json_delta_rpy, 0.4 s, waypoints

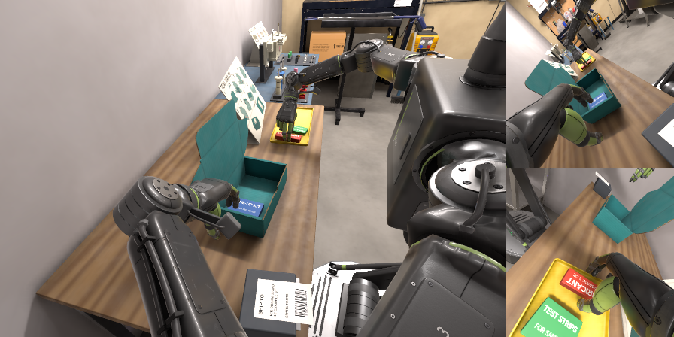R 443 -400 35, -1 -1 -100, -2 100 -1, 56, tips 15 11 125, 24 82 126, 6 82 125, -10 40 66, -22 39 60. L 408 224 191, 0 -17 -99, -4 99 -17, 63, tips 14 -8 125, 24 -86 125, 6 -86 126, -10 -40 66, -21 -39 60. Base. Camera 204 490 592, 34 -70 -63, -92 -40 -5

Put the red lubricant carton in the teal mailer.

{"right": {"position": {"x": -0.7, "y": 0.7, "z": -16.8}, "rotation": {"roll": -0.1, "pitch": -0.3, "yaw": 0.1}, "grip": 0.52, "thumb": {"thumb_x": 0.0, "thumb_y": 5.0, "thumb_z": 0.0}, "index": {"index_x": 0.1, "index_y": -5.8, "index_z": -0.4}, "middle": {"middle_x": 0.0, "middle_y": -5.8, "middle_z": 0.3}, "ring": {"ring_x": 0.0, "ring_y": 0.0, "ring_z": 0.1}, "little": {"little_x": 0.2, "little_y": 0.0, "little_z": 0.1}}, "left": {"position": {"x": -1.3, "y": 0.7, "z": 0.4}, "thumb": {"thumb_x": 0.1, "thumb_y": 0.0, "thumb_z": 0.0}, "index": {"index_x": 0.0, "index_y": 0.2, "index_z": 0.0}, "middle": {"middle_x": 0.0, "middle_y": -0.1, "middle_z": 0.0}, "ring": {"ring_x": 0.0, "ring_y": 0.0, "ring_z": -0.1}, "little": {"little_x": 0.3, "little_y": 0.0, "little_z": 0.2}}, "base": {"forward": 0.0, "left": -0.1, "turn_left": 0.0}}
